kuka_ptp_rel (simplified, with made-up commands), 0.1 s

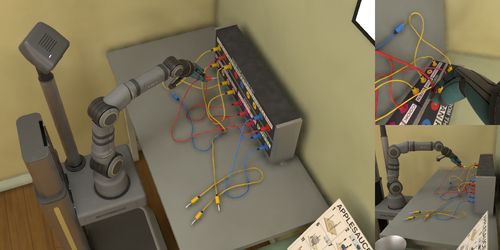R joints -38 0 -18 93 5 36 -72, 530 167 186, 65 -31 -69, 31 94 -13, 2, tips 13 30 104, 13 51 105, 6 37 53. Torso joints 390. Base. Camera 9 -1135 1580, 20 61 -77, 94 -34 -2

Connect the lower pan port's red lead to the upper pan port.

PTP_REL {A1 2.28, A2 2.65, A3 -0.25, A4 -2.96, A5 6.16, A6 2.54, A7 -7.63}
GRIP(0.0)
